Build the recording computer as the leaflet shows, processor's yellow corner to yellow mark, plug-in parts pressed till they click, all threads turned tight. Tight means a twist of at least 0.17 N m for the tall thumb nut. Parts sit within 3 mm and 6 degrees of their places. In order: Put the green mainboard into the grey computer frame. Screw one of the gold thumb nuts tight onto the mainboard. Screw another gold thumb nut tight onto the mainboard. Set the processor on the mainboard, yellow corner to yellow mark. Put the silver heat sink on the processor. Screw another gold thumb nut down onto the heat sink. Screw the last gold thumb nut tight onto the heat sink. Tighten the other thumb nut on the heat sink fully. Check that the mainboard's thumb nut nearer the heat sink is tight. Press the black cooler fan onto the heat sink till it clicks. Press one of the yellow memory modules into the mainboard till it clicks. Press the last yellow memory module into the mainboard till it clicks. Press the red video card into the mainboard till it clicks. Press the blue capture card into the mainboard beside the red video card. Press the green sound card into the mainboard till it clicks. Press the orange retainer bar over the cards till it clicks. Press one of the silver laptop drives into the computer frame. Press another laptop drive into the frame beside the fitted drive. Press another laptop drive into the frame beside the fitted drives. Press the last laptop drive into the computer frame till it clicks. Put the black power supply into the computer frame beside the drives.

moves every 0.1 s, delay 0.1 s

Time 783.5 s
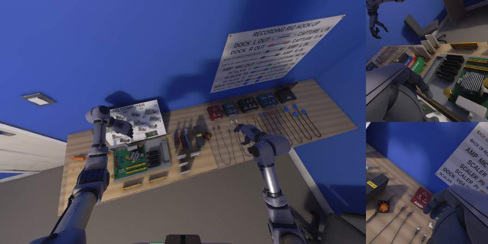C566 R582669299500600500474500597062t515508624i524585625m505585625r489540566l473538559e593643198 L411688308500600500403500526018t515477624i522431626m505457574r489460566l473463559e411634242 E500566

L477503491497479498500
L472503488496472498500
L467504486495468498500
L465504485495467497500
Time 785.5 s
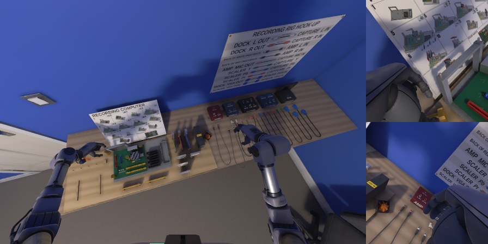C566 R582669299500600500474500597062t515508624i524585625m505585625r489540566l473538559e593643198 L361712287526596492490494401020t515478624i523429626m505457574r489460566l473463559e382626207 E500566

hold
hold
L503508499
L505515498501500500500
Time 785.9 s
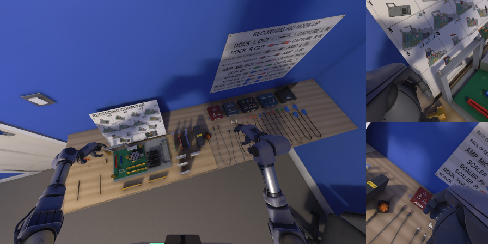C566 R582669299500600500474500597062t515508624i524585625m505585625r489540566l473538559e593643198 L361713287525596492490494401020t515478624i523429626m505457574r489460566l473463559e382626207 E500566

L506518498
L504516499
L504515500
L503513499
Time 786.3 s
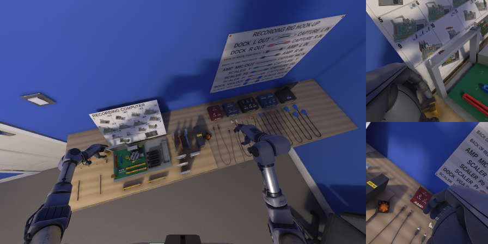C566 R582669299500600500474500597062t515508624i524585625m505585625r489540566l473538559e593643198 L363721286525596493490495401020t515478624i523429626m505456574r489460566l473463559e386629210 E500566

L502508499
hold
hold
Lt500499500i500502500
Lt500496500i499505500
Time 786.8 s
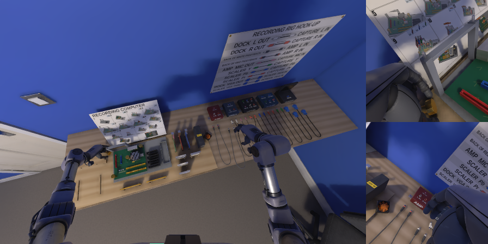C566 R582669299500600500474500597062t515508624i524585625m505585625r489540566l473538559e593643198 L363723286525597493490495401020t515478624i523429626m505457574r489460566l473463559e388631213 E500566

hold
Lt500496500i499505500
Lt500497500i499505500
Lt500497500i499505500
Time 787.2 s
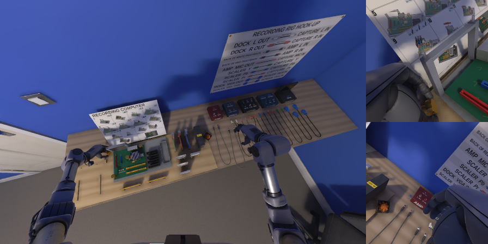C566 R582669299500600500474500597062t515508624i524585625m505585625r489540566l473538559e593643198 L363723286525597493490495401014t515474624i522434626m505456574r489460566l473463559e388631213 E500566

Lt500497500i500503500
Li500505498
Lt502487497i499514495m500500498r500500498l500500498
Lt502478493i498522491m500500497r500500497
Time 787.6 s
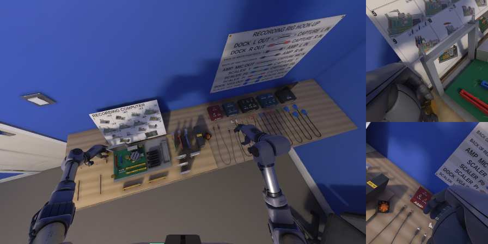C566 R582669299500600500474500597062t515508624i524585625m505585625r489540566l473538559e593643198 L363723286525597493490495401011t515473624i522437625m505456574r489460566l473463559e388631213 E500566

Lt503475491i498523490m500500497r500500497l500500497
Lt504475491i498524490m500500497r500500497
Lm500500497r500500497l500500498
Lm500500497r500500497l500500498
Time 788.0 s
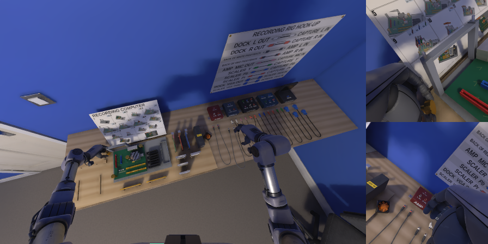C566 R582669299500600500474500597062t515508624i524585625m505585625r489540566l473538559e593643198 L363723286525597492490495401008t512470624i522439625m505456570r489460562l473463556e388631213 E500566

Li498524489m500500497r500500497l500500498
hold
Lt507476492m500500497r500499497l500499498
hold
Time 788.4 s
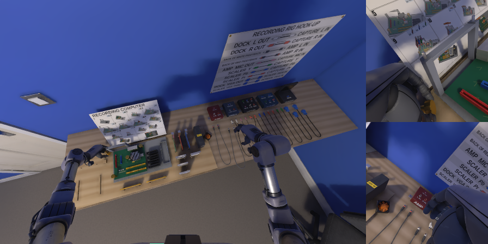C566 R582669299500600500474500597062t515508624i524585625m505585625r489540566l473538559e593643198 L363723286525597493490495401008t512470624i522439625m505456567r489460559l473463554e388631213 E500566

Lm500500497l500499498
L500498500m500499498r500499499
L500495500
L500490500m500499499r500498499l500499499
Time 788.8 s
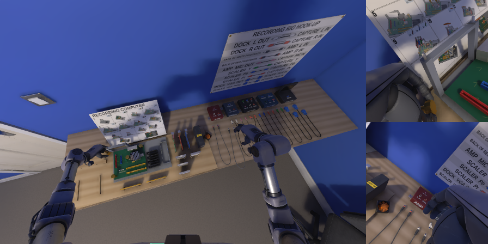C566 R582669299500600500474500597062t515508624i524585625m505585625r489540566l473538559e593643198 L364723286525597493490495401008t513471624i522439625m505456563r488458556l473461552e388631212 E500566

L500486500
L499483500500499500500
L499480500
L500480500
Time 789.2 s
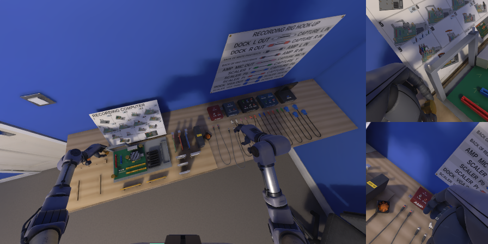C566 R582669299500600500474500597062t515508624i524585625m505585625r489540566l473538559e593643198 L363718286525597493490495401009t513471624i522439625m505455563r488457556l472460551e385629207 E500566

L500484500
L501490500t507475491l500499500
hold
hold
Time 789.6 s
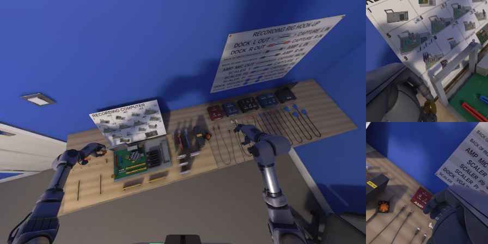C566 R582669299500600500474500597062t515508624i524585625m505585625r489540566l473538559e594643198 L363711286525597493491495401009t514471624i522439625m505455563r488457556l472460551e381625202 E500566

L500493500
L499487499500499500500
L495490497500494500500
L492499496500488500500
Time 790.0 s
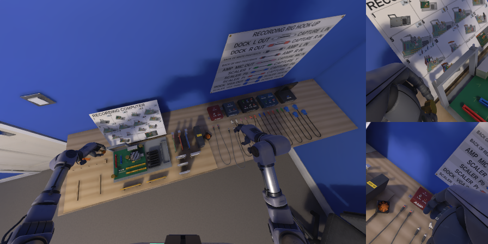C566 R582669299500600500474500597062t515508624i524585625m505585625r489540566l473538559e593643198 L363708285525597493492495400009t514471624i522439625m505455563r488457556l472460551e379623200 E500566

L490506495500484500500
L488510494500483501500
L488511493500482501500
L488512493500482501500
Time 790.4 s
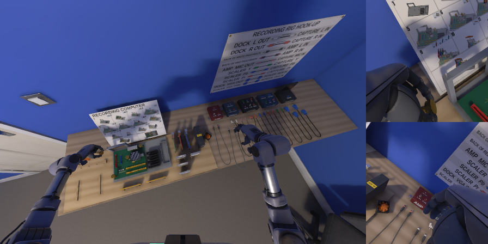C566 R582669299500600500474500597062t515508624i524585625m505585625r489540566l473538559e593643198 L359710284526597498512495401009t514471624i522439625m505455563r488457556l472460551e379623196 E500566

L488511494500482501500
L488512494500482501500
L488512493500482501500
L489511493500482501500
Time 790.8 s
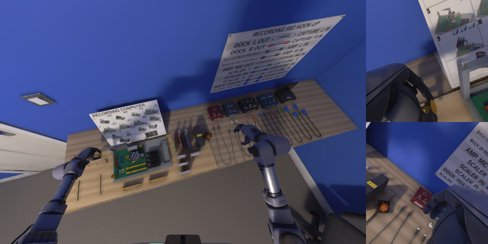C566 R582669299500600500474500597062t515508624i524585625m505585625r489540566l473538559e593643198 L353715281525597505540494408009t514471624i522439625m505455563r488457556l472460551e383626193 E500566

L490510494500483501500
L491509495500485501500
L493507497500489501500
L495505498500492501500
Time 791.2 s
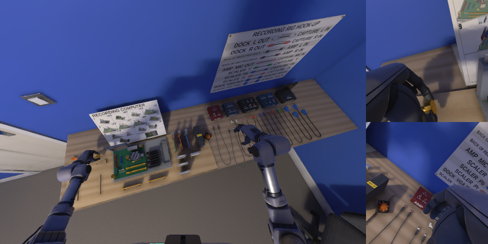C566 R582669299500600500474500597062t515508624i524585625m505585625r489540566l473538559e593643198 L349719279522597510560495420009t514471624i522439625m505455563r488457556l472460551e387630192 E500566

hold
hold
hold
L499502500
L499504500500500501500
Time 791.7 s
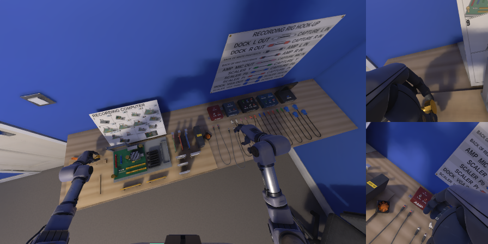C566 R582669299500600500474500597062t515508624i524585625m505585625r489540566l473538559e593643198 L348720278521597511564495423009t514471624i522439625m505455563r488457556l472460551e389632192 E500566

L500505500
L500506499
L500506499
L500506500
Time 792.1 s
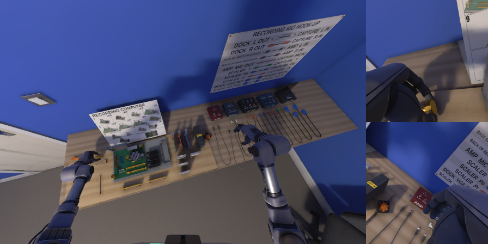C566 R582669299500600500474500597062t515508624i524585625m505585625r489540566l473538559e593643198 L348721278520597511564496423009t514471624i522439625m505455563r488457555l472460551e390633193 E500566

L500505501
L499504500
L500503499
hold
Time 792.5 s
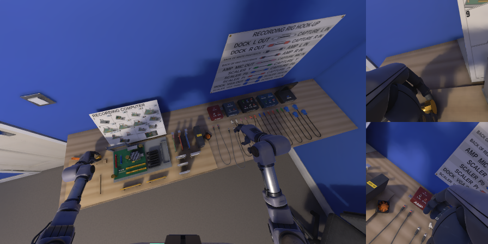C566 R582669299500600500474500597062t515508624i524585625m505585625r489540566l473538559e593643198 L348724279520597511564496423009t514471624i522439625m505455563r488457556l472460551e391634195 E500566

L500500499
hold
hold
hold
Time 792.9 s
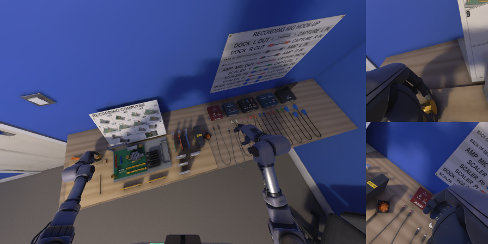C566 R582669299500600500474500597062t515508624i524585625m505585625r489540566l473538559e593643198 L348724278520597511564496423009t515471624i522439625m505455563r488457555l472460551e391634195 E500566

hold
hold
Lt503487496i499512496
Lt500501500i500501500
Li500499500
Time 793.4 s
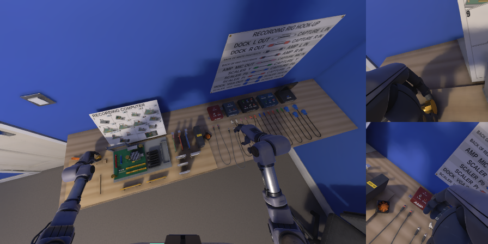C566 R582669299500600500474500597062t515508624i524585625m505585625r489540566l473538559e593643198 L348724278520597511564496423010t515471624i522438625m505455563r488457556l472460551e391634195 E500566

hold
Lt500500499i500500499
Lt500501500i500499500
Lt500505500i500495500m500500501
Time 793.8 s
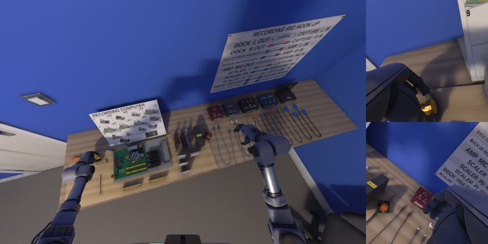C566 R582669299500600500474500597062t515508624i524585625m505585625r489540566l473538559e593643198 L348724278520597511564496423012t515473624i522436625m505455563r488457556l472460551e391634195 E500566

Li500493500m500501505r500502505l500502504
Lt500502500i500495500m500502507r500501505l500501504
Li500498500m500502508r500501505l500501504
L500495500m500500506r500501505l500501504
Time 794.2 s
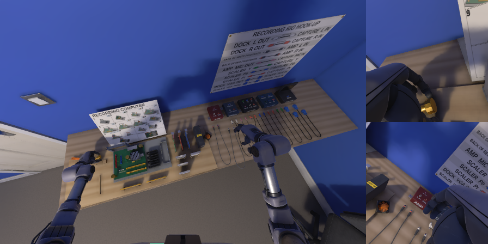C566 R582669299500600500474500597062t515508624i524585625m505585625r489540566l473538559e593643198 L348724278520597511564496423018t515477624i523430625m505457569r488458560l473461554e391634195 E500566

L499487499m500499504r500501505l500501504
L497482498r500501504l500501503
L496481498m500500501
L498486499501500500500
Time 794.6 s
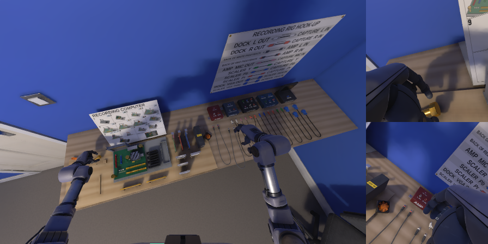C566 R582669299500600500474500597062t515508624i524585625m505585625r489540566l473538559e593643198 L347718278520597511564496423018t515477624i523430625m505456574r489460565l473462559e388631191 E500566

Ll500500501
hold
hold
hold
L500498500497500504500t500502500i500499500
